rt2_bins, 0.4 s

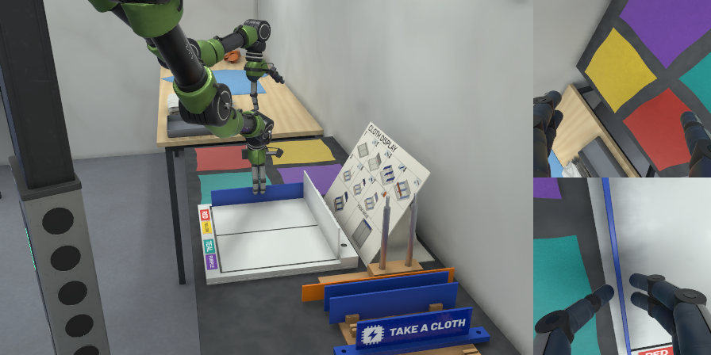R 515 161 74, -3 -8 -100, -36 -93 9, 17, tips 0 -18 146, 12 17 146, -12 16 146. L 714 438 294, 48 15 -87, -82 -27 -50, 126, tips 0 75 145, 12 -74 147, -12 -74 147. Base. Camera -207 -1196 795, 44 80 -41, 87 -49 -2

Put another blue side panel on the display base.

0 126 119 159 128 128 128 220 128 128 128 128 128 128 128 128 128 128 128 128 128 128 128 0 128 128 128 128 128 128 128 128 128 128 128 128
